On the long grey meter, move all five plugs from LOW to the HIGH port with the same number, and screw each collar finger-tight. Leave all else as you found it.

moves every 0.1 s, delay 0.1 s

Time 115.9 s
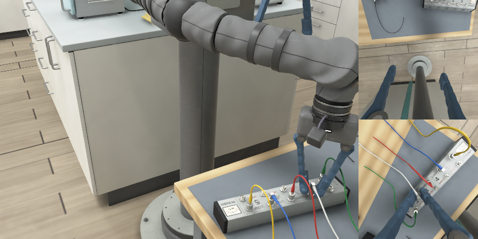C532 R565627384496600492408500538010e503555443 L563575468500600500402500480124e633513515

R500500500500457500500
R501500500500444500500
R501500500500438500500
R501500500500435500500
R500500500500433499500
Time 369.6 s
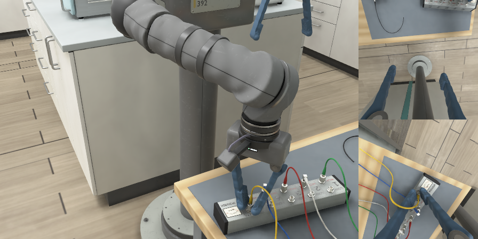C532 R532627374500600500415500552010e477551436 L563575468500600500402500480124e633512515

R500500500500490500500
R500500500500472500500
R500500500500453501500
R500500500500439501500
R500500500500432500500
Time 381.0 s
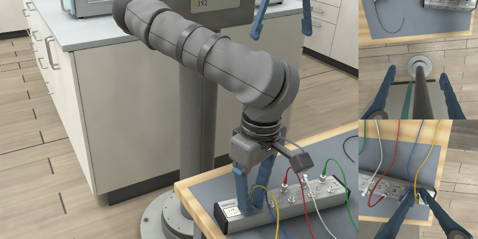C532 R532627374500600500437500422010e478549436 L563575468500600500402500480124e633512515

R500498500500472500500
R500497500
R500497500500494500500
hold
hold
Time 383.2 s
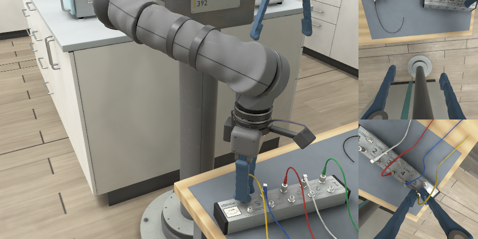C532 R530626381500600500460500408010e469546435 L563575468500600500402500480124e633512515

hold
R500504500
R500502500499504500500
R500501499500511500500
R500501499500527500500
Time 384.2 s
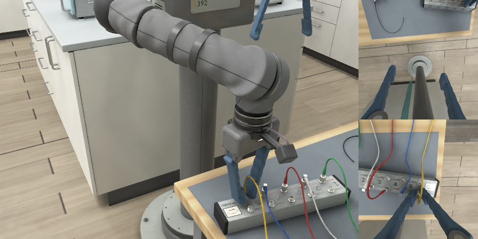C532 R530627381500600500413500451010e469548435 L563575468500600500402500480124e633512515

R500501499500564500500e498510500
R500501499500558500500
R500501499500549500500
R500501499500541500500
R500501499500532500500
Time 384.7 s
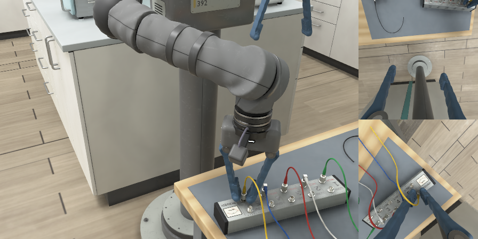C532 R530627381500600500404500528010e468551435 L563575468500600500402500480124e633512515

R500501499500524500500
R500501499500515500500
R500501499500509500500
hold
hold
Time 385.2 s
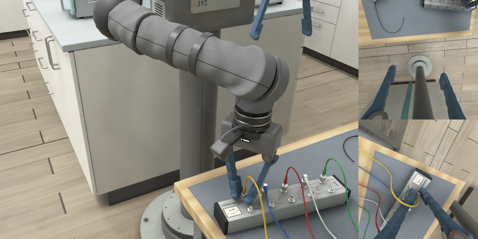C532 R530627381500600500415500553010e468552436 L563575468500600500402500480124e633512515

hold
hold
R500501499500500500510
hold
hold
R500501500
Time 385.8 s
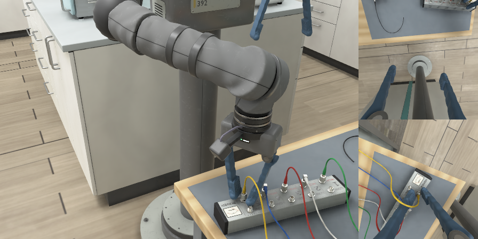C532 R530628381500600501416500554020e468552436 L563575468500600500402500480124e633512515

R500501500499490500500
R500500500499471500500
R500499500500452500500
R500498500500437500500
R500498500500430500500
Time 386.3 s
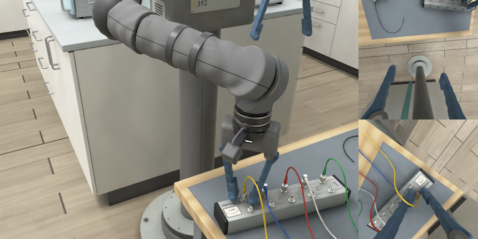C532 R530627381500600500401500516020e468551435 L563575468500600500402500480124e633512515

R500499500500426500500
R500500500500425500500
R500500500500425500500
R500500500500432500500
R500500500500445500500
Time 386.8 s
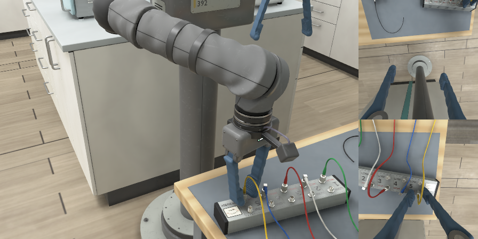C532 R530627381500600500426500433020e468548435 L563575468500600500402500480124e633512515

R500500500500462500480
R500500500500479500500
hold
hold
hold
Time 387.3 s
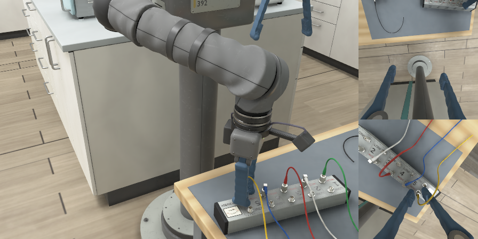C532 R530627381500600500460500408011e468547435 L563575468500600500402500480124e633512515

hold
hold
hold
R500499500500510500500
R500500500500529500500
R500500500500548500500
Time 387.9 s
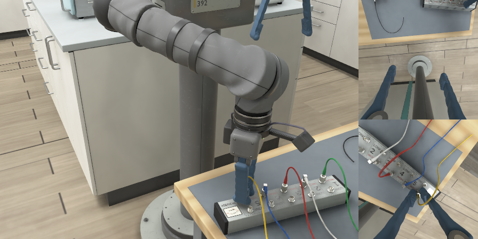C532 R530627381500600500452500412010e468547435 L563575468500600500402500480124e633512515

R500500500500563500500
R500500500500570500500
R500500500500574500500
R500500500500575500500
R500500500500575500500
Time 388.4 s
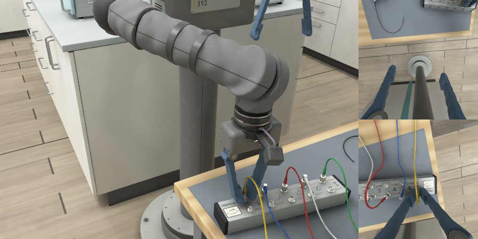C532 R530627381500600500401500484010e468549435 L563575468500600500402500480124e633512515

R500500500500568500500
R500500500500555500500
R500500500500538500510
hold
hold
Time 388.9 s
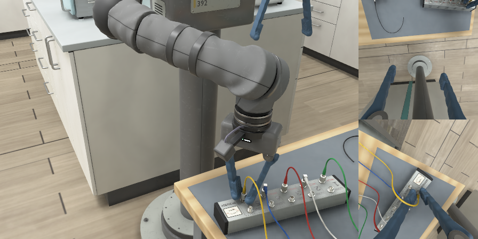C532 R530627381500600500414500551010e468551435 L563575468500600500402500480124e633512515

R500500500500503500500
R500500500
hold
R500499500500490500500
R500499500500471500500
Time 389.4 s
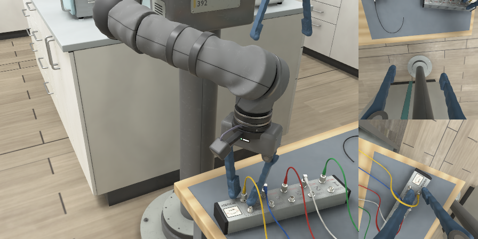C532 R530627381500600500416500554020e468551435 L563575468500600500402500480124e633512515

R500499500500451500500
R500500500500437500500
R500500500500430500500
R500500500500427500500
R500500500500425500500
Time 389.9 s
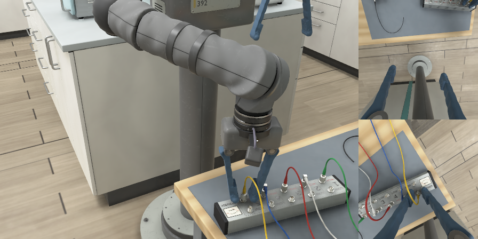C532 R530627381500600500403500477020e468549435 L563575468500600500402500480124e633512515

R500500500500425500500
R500500500500432500500
R500500500500445500500
R500500500500462500480
hold
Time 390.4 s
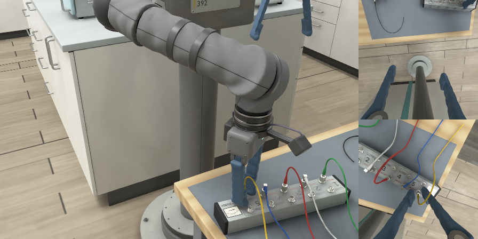C532 R530627381500600500449500414020e468547435 L563575468500600500402500480124e633512515

R500500500500490500500
hold
hold
hold
hold
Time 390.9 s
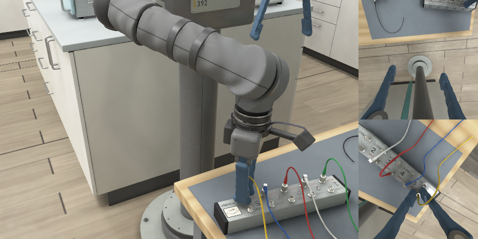C532 R530627381500600500461500408010e469547435 L563575468500600500402500480124e633512515

hold
R500500500500511500500
R500500500500529500500
R500500500500549500500
R500500500500563500500
R500500500500570500500
